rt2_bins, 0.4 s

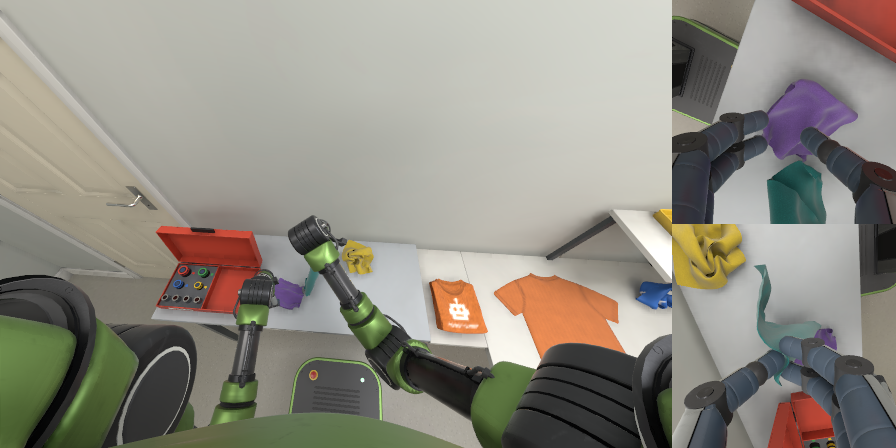R 460 89 277, 0 1 -100, -99 12 0, 0, tips 0 -8 145, 12 5 147, -12 3 146. L 358 259 122, 0 -1 -100, 93 37 0, 26, tips 0 22 145, 12 -21 146, -12 -21 146. Base. Camera 105 8 941, 59 5 -81, 8 -100 0

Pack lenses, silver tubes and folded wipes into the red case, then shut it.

0 127 129 129 142 119 88 254 128 128 128 128 128 128 128 128 128 128 128 128 128 128 128 202 128 128 128 128 128 128 128 128 128 128 128 128
